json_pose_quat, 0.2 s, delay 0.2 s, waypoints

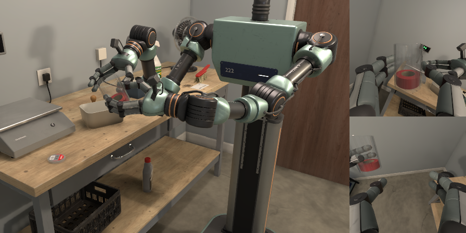R 626 -267 1235, 85 4 -53, -2 -99 -10, 90, tips 0 -54 146, 12 53 147, -12 54 146. L 710 -155 1258, 21 -98 6, -92 -17 35, 50, tips 0 35 145, 12 -33 146, -12 -32 146. Camera 1330 404 1535, -79 -48 -38, -53 85 2
{"right": {"position": [0.626, -0.267, 1.235], "rotation": [0.039, -0.875, 0.032, -0.482], "gripper": 0.090, "thumb": [0.000, -0.054, 0.146], "index": [0.012, 0.053, 0.147], "middle": [-0.012, 0.054, 0.146]}, "left": {"position": [0.710, -0.155, 1.258], "rotation": [0.552, 0.601, -0.329, 0.476], "gripper": 0.050, "thumb": [0.000, 0.035, 0.145], "index": [0.012, -0.033, 0.146], "middle": [-0.012, -0.032, 0.146]}}

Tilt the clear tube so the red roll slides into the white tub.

{"right": {"position": [0.633, -0.203, 1.305], "rotation": [0.041, -0.874, 0.033, -0.482], "thumb": [0.000, -0.054, 0.145], "middle": [-0.012, 0.054, 0.147]}, "left": {"rotation": [0.547, 0.599, -0.333, 0.480], "gripper": 0.036, "thumb": [0.000, 0.003, 0.134], "index": [0.012, -0.007, 0.138], "middle": [-0.012, -0.006, 0.138]}}
